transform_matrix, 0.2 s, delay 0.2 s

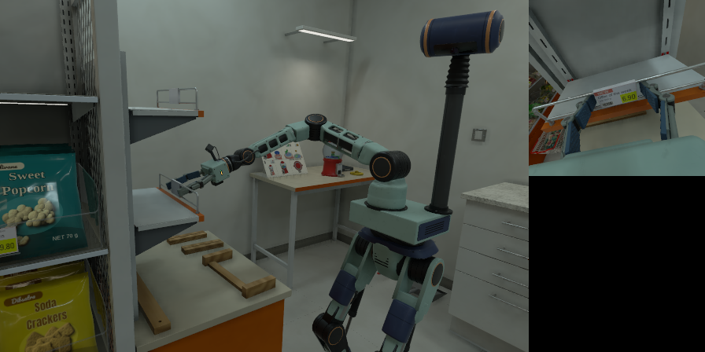R 676 -365 307, 95 1 -32, 1 -100 0, 96. Base. Camera 1068 693 585, -57 -80 -20, -82 57 3
matrix: 0.321 0.005 0.947 0.676 -0.003 -1.000 0.007 -0.365 0.947 -0.005 -0.321 0.307; gripper: 0.096
base: 0.000 0.000 0.000

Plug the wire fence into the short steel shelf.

matrix: 0.321 0.005 0.947 0.637 -0.003 -1.000 0.007 -0.366 0.947 -0.005 -0.321 0.321
